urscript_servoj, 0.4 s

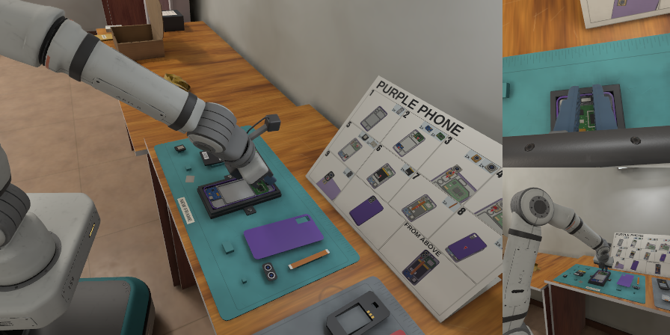R joints -1 12 111 40 27 -50, 633 71 37, 55 30 -78, 36 -93 -10, 14. Torso joints 280. Base. Camera 529 -441 513, 9 75 -66, 100 -7 6
servoj([-0.0103, 0.2148, 1.9404, 0.6966, 0.4739, -0.8754])
rq_move(223)
set_torso([0.280])
set_base([0.000, 0.000, 0.0000])

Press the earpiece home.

servoj([0.0014, 0.2315, 1.9365, 0.7452, 0.4905, -0.9136])
